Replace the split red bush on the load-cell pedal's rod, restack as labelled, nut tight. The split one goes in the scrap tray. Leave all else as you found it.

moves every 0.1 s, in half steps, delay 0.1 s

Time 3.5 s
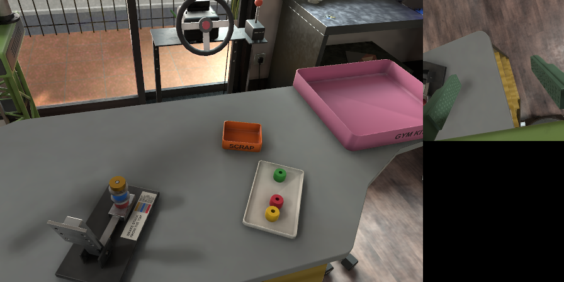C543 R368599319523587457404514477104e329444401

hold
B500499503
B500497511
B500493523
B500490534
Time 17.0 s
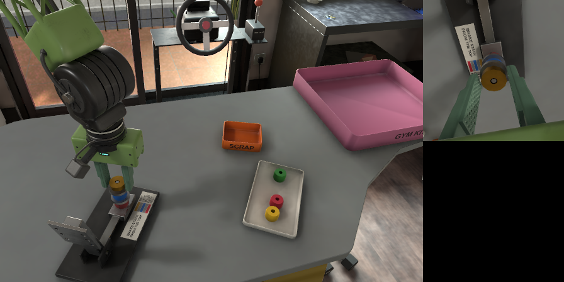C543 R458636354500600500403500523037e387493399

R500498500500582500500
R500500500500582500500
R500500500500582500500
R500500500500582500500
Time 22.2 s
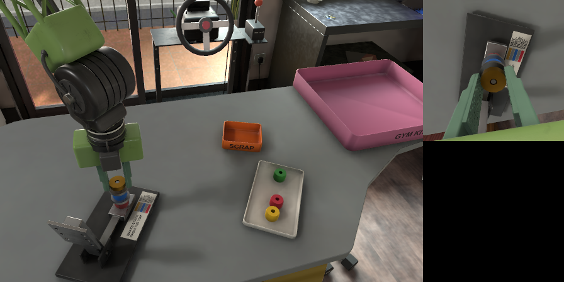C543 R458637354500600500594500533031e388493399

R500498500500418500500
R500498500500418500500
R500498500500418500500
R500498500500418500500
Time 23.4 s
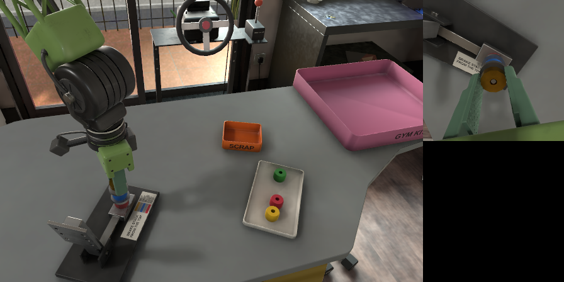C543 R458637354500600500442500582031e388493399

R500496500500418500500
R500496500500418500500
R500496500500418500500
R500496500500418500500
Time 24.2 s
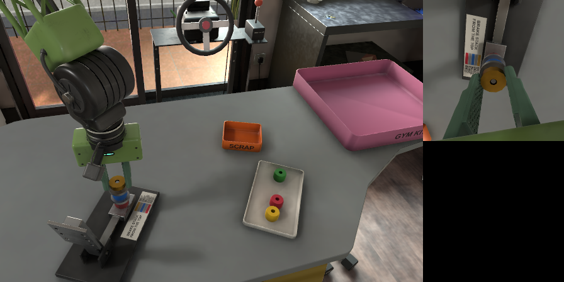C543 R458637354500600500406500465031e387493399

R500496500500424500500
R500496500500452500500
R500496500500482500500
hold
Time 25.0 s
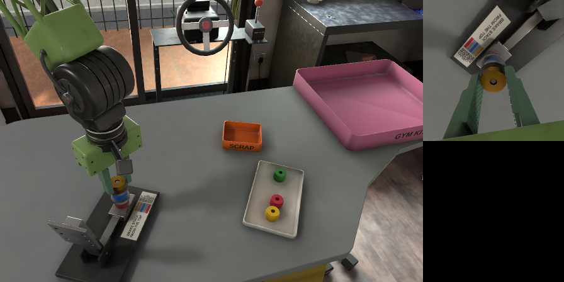C543 R458636354500600500430500429037e387492399

R500502500500566500500
R500502500500580500500
R500500500500582500500
R500500500502582501500
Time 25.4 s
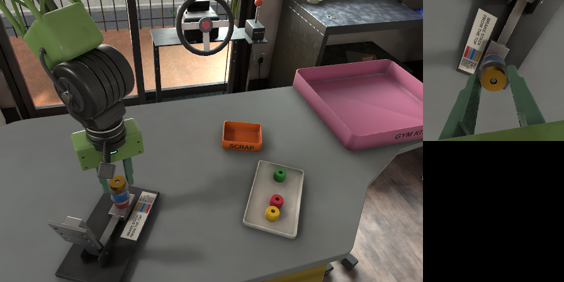C543 R458636354500600500407500463037e387493399

R500500500502582501500
R500502500500582500500
R500500500500582500500
R500500500500582500500
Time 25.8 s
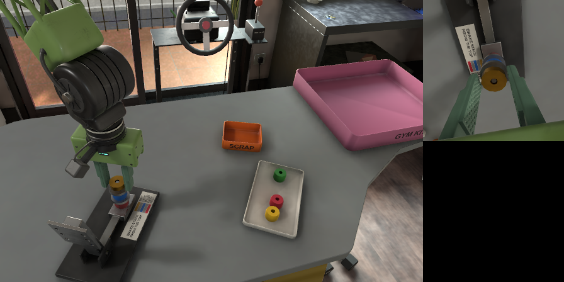C543 R458636354500600500403500523037e387493399

R500500500500582500500
R499500502500582500500
R500500500500582500500
R500500500500582500500
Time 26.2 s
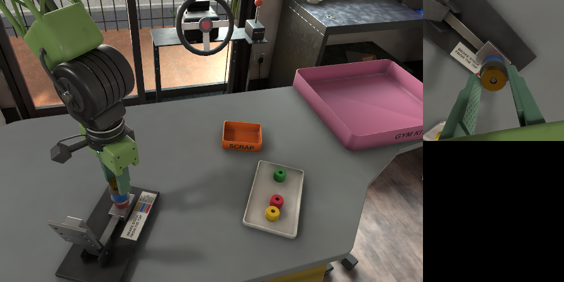C543 R458636354500600500434500575037e387493399

R500500500500582500500
R500500500500582500500
R500500500500582500500
R500500500500582500500
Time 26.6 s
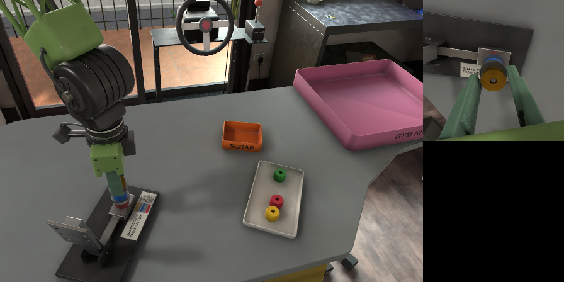C543 R458636354500600500490500600037e387493399

R500500500500582500500
R500502500502580501500
R500502500502580501500
R500500500500582500500
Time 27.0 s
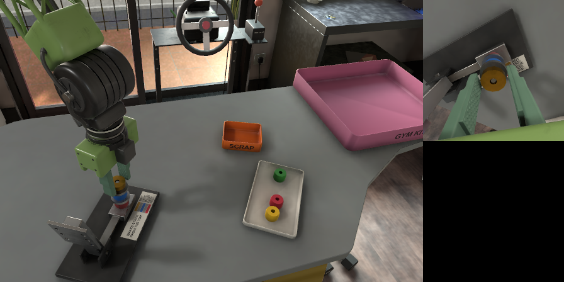C543 R458636354500600500549500587037e387493399

R500498500500582500500
R500500500500582500500
R500502500500582500500
R500500500500582500500
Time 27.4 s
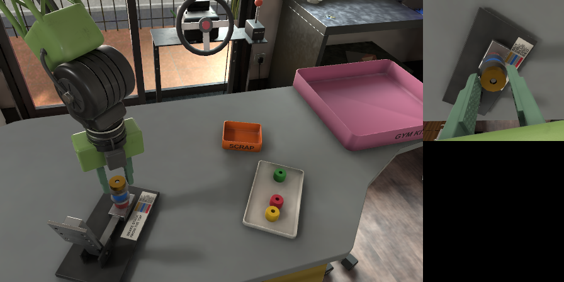C543 R458636354500600500591500542037e387493399

R500498500500582500500
R500500500500582500500
R500500500500582500500
R500500500500582500500
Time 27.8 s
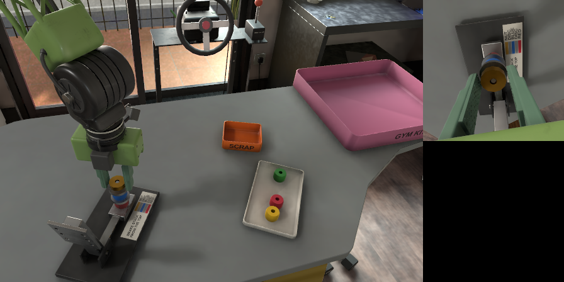C543 R458636354500600500598500482037e387493399

R500500500500582500500
R500500500500582500500
R500500500500582500500
R500500500500582500500
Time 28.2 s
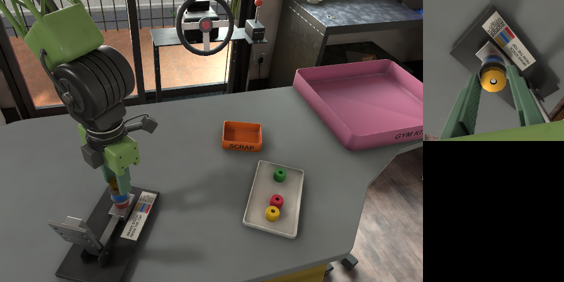C543 R458636354500600500570500428037e387493399

R500500500500582500500
R500500500500582500500
R500502500500582500500
R500502500500582500500
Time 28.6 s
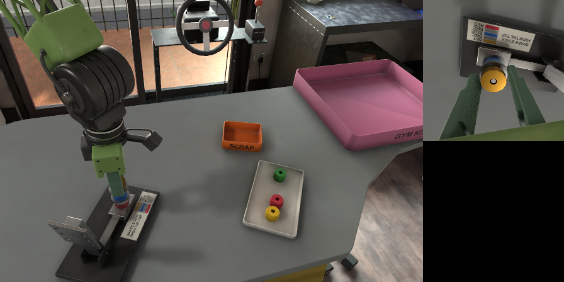C543 R458636354500600500515500401037e387493399

R500500500500576500500
R500500500500548500500
R500500500
hold
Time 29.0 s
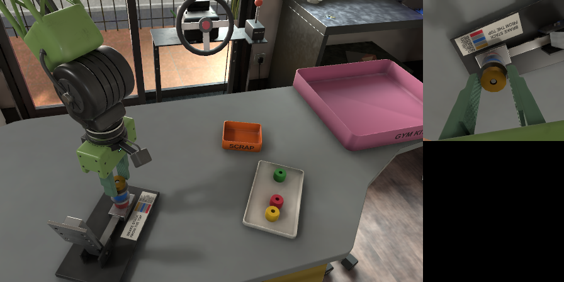C543 R458636354500600500464500407037e387493399

hold
R500500500500498500463
R500500500500490500500
R500500500500462500500
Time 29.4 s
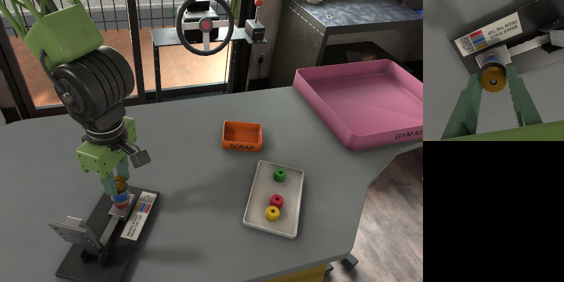C543 R458637354500600500465500406030e387493399

R500498500500434500500
R500498500500422500500
R500498500500418500500
R500498500500418500500
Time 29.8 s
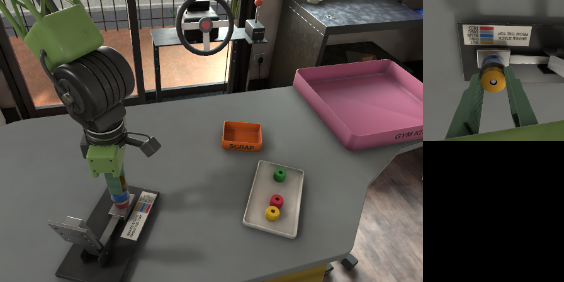C543 R458637354500600500513500401029e387493399

R500498500500418500500
R500498500500418500500
R500498500500418500500
R500498500500418500500
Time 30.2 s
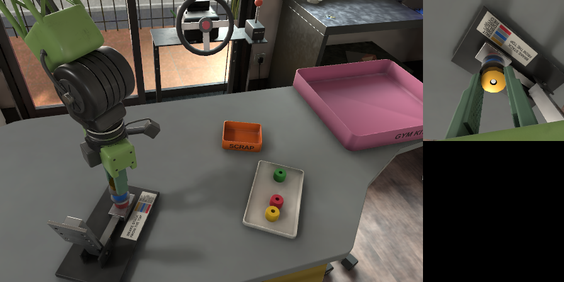C543 R458637354500600500568500427029e387493399

R500498500500418500500
R500498500500418500500
R500498500500418500500
R500498500500418500500
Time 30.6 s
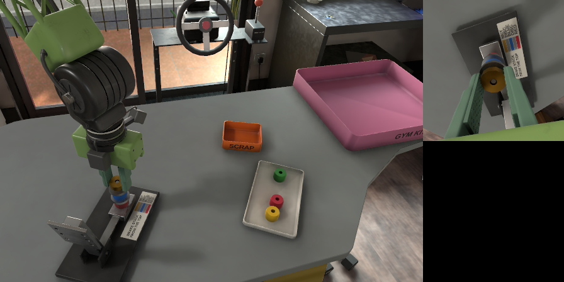C543 R458636354500600500598500479029e388493399

R500498500500418500500
R500498500500418500500
R500498500500418500500
R500498500500418500500
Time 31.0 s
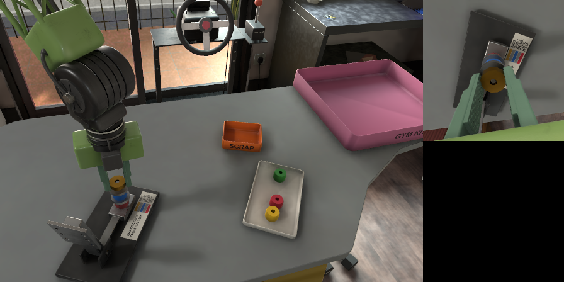C543 R458636354500600500592500540029e388493399

R500498500500418500500
R500496500500418500500
R500496500500418500500
R500496500500418500500
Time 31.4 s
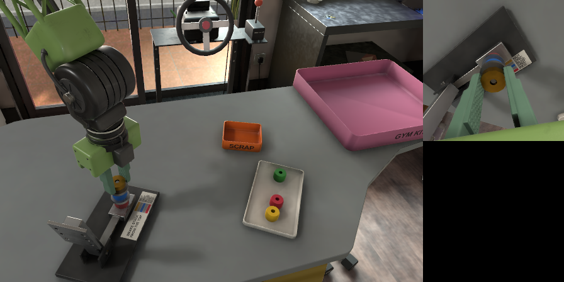C543 R458636354500600500552500586029e388493399

R500496500500418500500
R500496500500418500500
R500496500500418500500
R500496500500418500500
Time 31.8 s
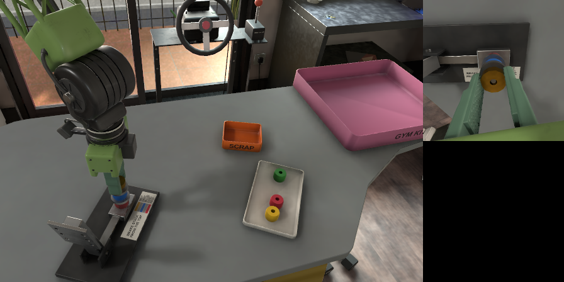C543 R458636354500600500492500600029e387493399

R500496500500418500500
R500496500500418500500
R500496500500418500500
R500496500500418500500
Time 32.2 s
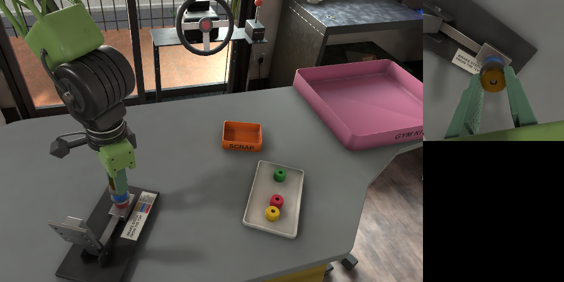C543 R458636354500600500436500577029e387493399

R500496500500418500500
R500496500500418500500
R500496500500418500500
R500496500500418500500
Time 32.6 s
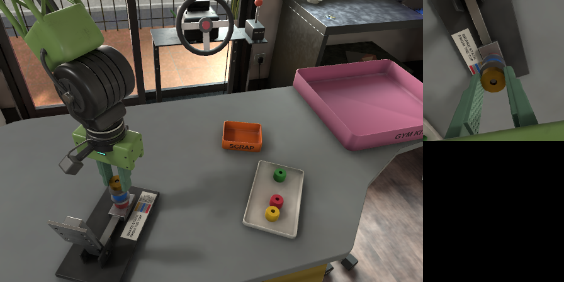C543 R458636354500600500402500518029e387493399

R500496500500418500500
R500496500500418500500
R500496500500418500500
R500494500500418500500
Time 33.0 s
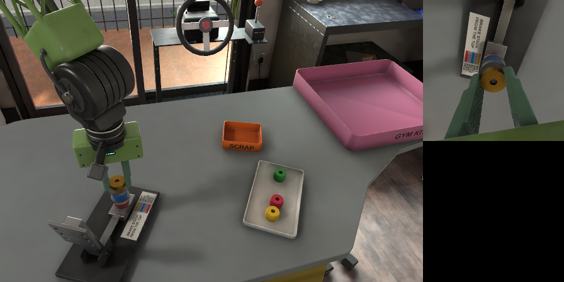C543 R458636354500600500406500465029e387493399

R500494500500424500500
R500494500500452500500
R500494500500482500500
hold
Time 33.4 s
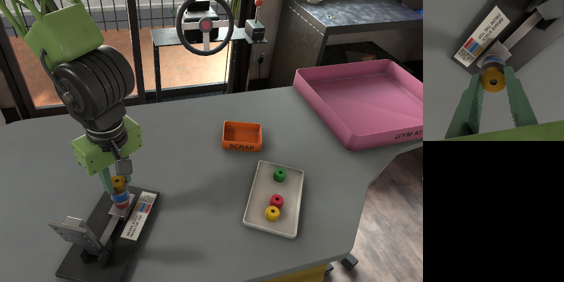C543 R458636354500600500431500428029e387493399

hold
R500496500500502500510
R500496500500510500508
R500498500500538500500
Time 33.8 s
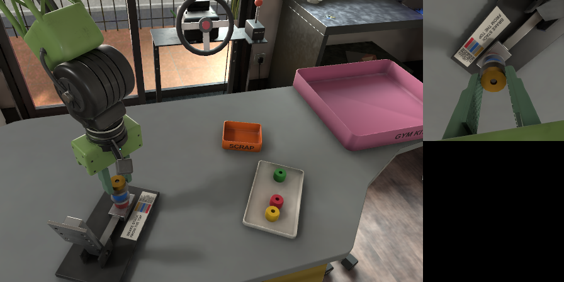C543 R458636354500600500430500429037e387493399

R500502500500566500500
R500502500500580500500
R500500500500582500500
R500500500500582500500
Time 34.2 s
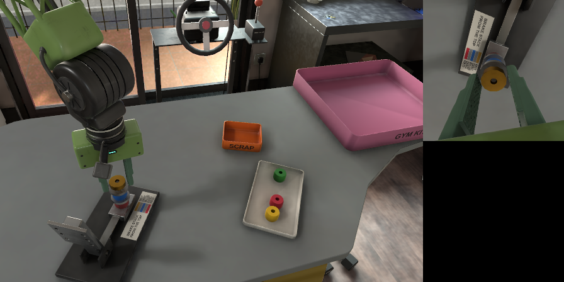C543 R458636354500600500405500470037e387492399

R499500502500582500500
R499500502500582500500
R500500500500582500500
R500500500500582500500
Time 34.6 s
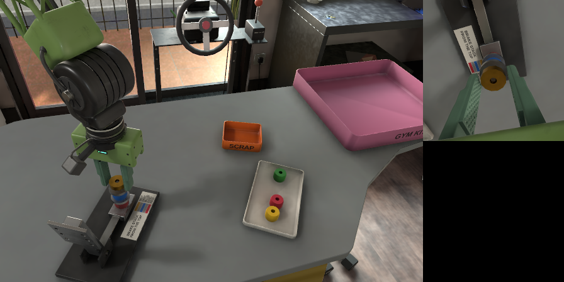C543 R458636354500600500405500531037e387492399

R500500500500582500500
R500500500500582500500
R500500500500582500500
R500500500500582500500
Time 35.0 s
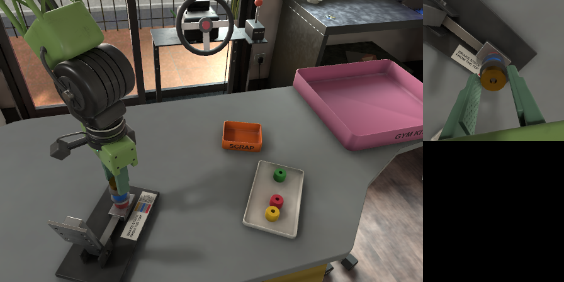C543 R458636354500600500440500580037e387492400

R500500500500582500500
R500502500500582500500
R500502500500580500500
R500500500500580500500
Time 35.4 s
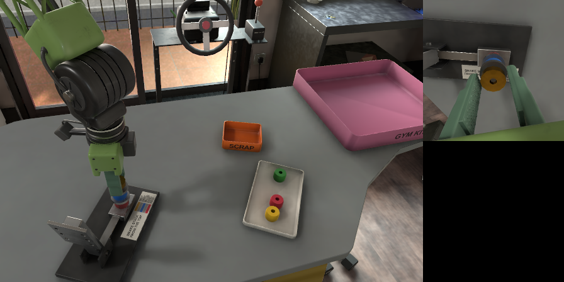C543 R458636354500600500498500600037e387493400

R500498500501582498500
R500500500501582498500
R500500500500582500500
R500500500500582500500
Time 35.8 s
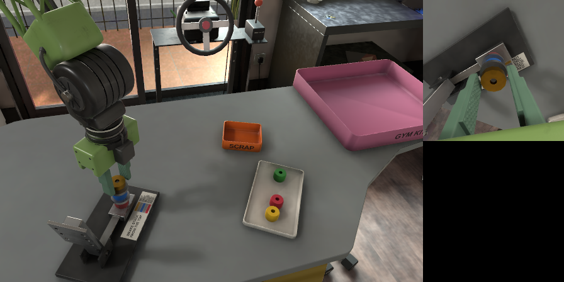C543 R458636354500600500556500583037e387492399

R500500500500582500500
R500500500500582500500
R500502500500582500500
R500500500500582500500
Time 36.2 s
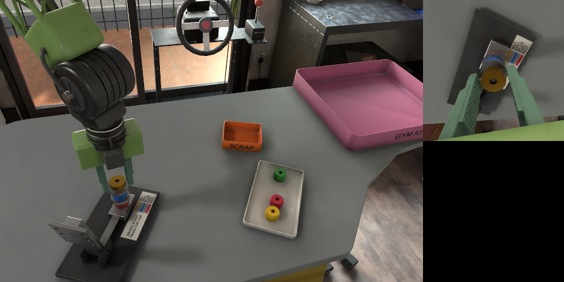C543 R458636354500600500594500535037e387493399

R500500500500582500500
R500500500500582500500
R500500500500582500500
R500500500500582500500
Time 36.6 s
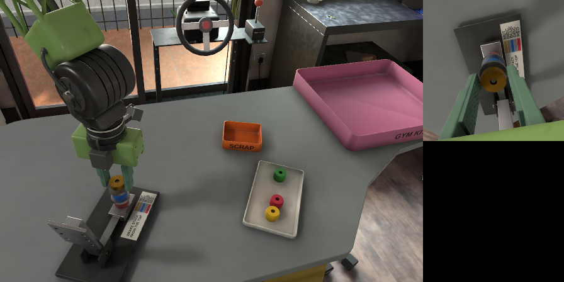C543 R458636354500600500594500467037e387493399

R500500500500582500500
R500500500500582500500
R500500500500582500500
R500500500500582500500
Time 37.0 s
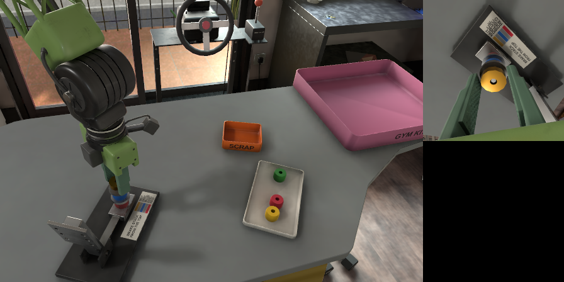C543 R458636354500600500564500423037e387493399

R500500500500582500500
R500500500500582500500
R500500500500582500500
R500500500500582500500
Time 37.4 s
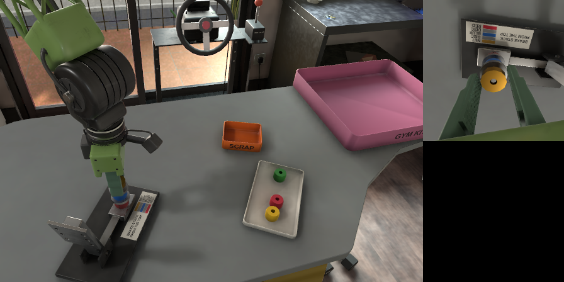C543 R458636354500600500507500400037e387493399

R500500500500576500500
R500500500498548499500
hold
R500500500500502500500
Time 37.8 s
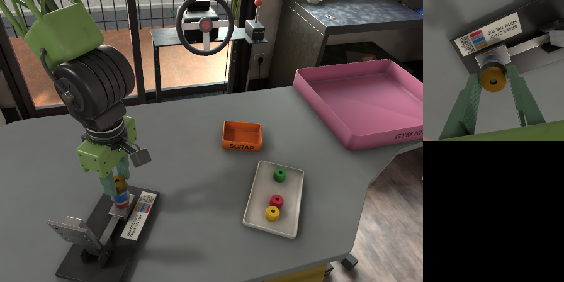C543 R458636354500600500464500407037e387493399

hold
R500502500500498500463
R500500500
R500500500500492500500
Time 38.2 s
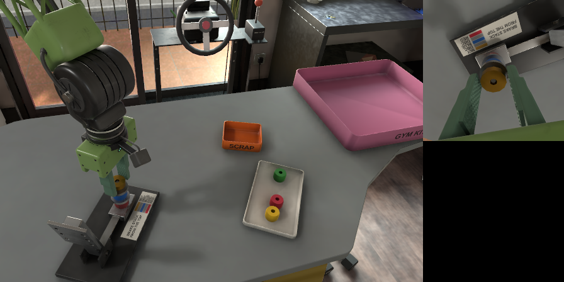C543 R458636354500600500464500407035e387493399

R500500500500462500500
R500498500500432500500
R500498500500420500500
R500498500500418500500
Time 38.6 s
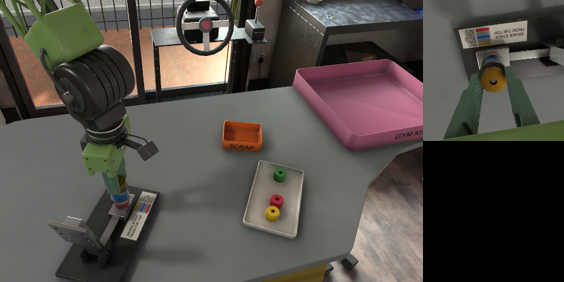C543 R458636354500600500498500400031e387493399

R500498500500418500500
R500498500500418500500
R500498500500418500500
R500498500500418500500
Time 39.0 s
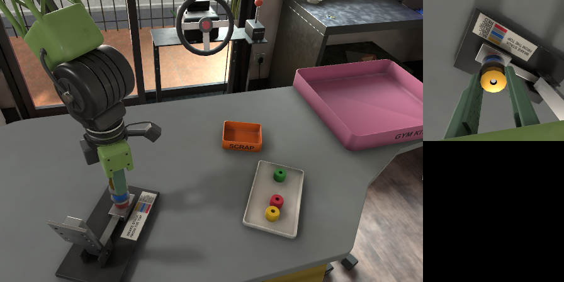C543 R458636354500600500556500417031e387493399

R500498500500418500500
R500498500500418500500
R500498500500418500500
R500498500500418500500
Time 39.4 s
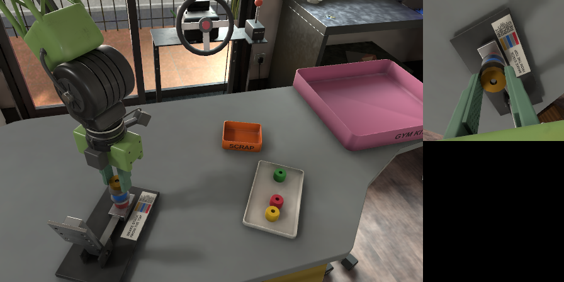C543 R458636354500600500594500465031e387493399

R500498500500418500500
R500498500500418500500
R500498500500418500500
R500498500500418500500
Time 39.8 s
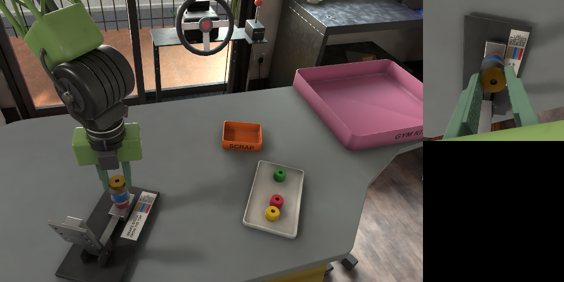C543 R458636354500600500597500526031e387493399

R500498500500418500500
R500498500500418500500
R500498500500418500500
R500498500500418500500
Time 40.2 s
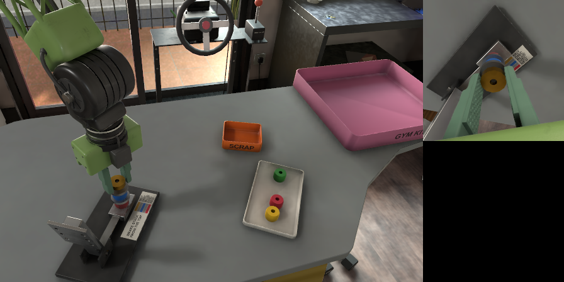C543 R458636354500600500564500577031e387493399

R500498500500418500500
R500496500500418500500
R500496500500418500500
R500496500500418500500
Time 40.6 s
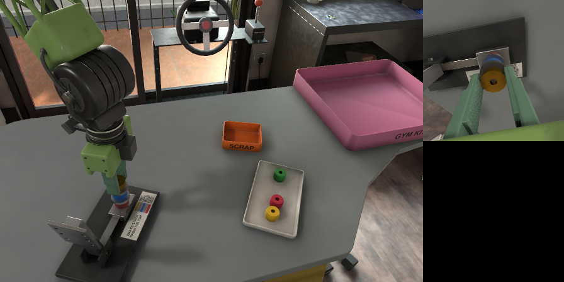C543 R458636354500600500507500600031e387493399

R500496500500418500500
R500496500500418500500
R500496500500418500500
R500496500500418500500
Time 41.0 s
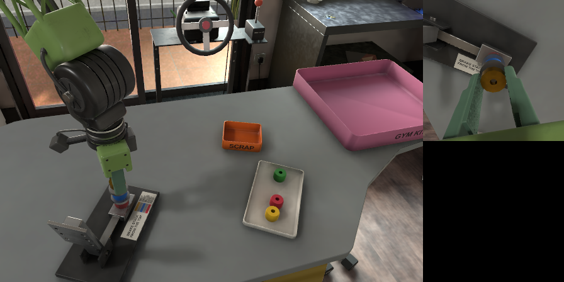C543 R458636354500600500448500585031e387493399

R500496500500418500500
R500496500500418500500
R500496500500418500500
R500496500500418500500
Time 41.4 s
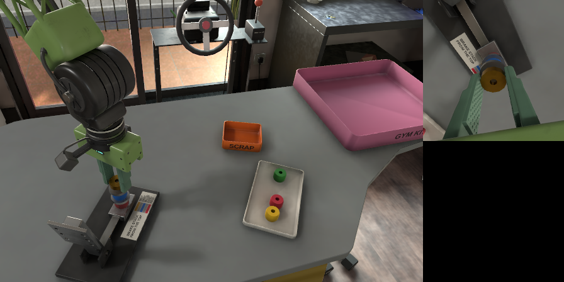C543 R458636354500600500408500540031e387493399

R500496500500418500500
R500496500500418500500
R500496500500418500500
R500496500500418500500
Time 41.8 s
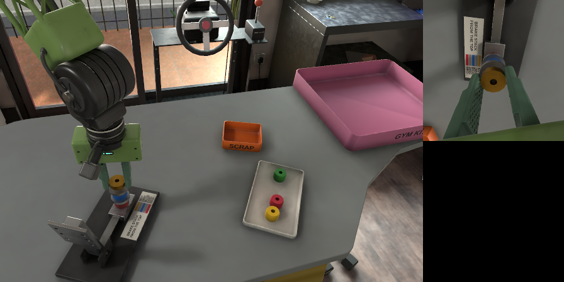C543 R458636354500600500402500479031e387493399

R500496500500418500500
R500496500500424500500
R500496500500452500500
hold
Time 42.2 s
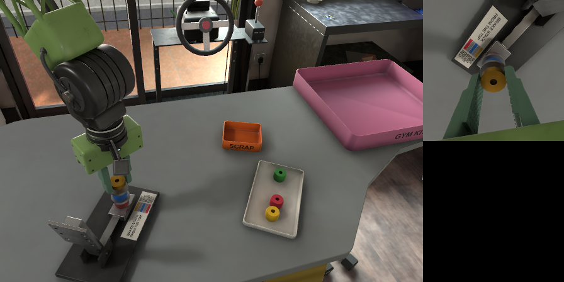C543 R458636354500600500429500430031e387493399

hold
hold
R500496500500502500510
R500496500500510500506
R500496500500538500500
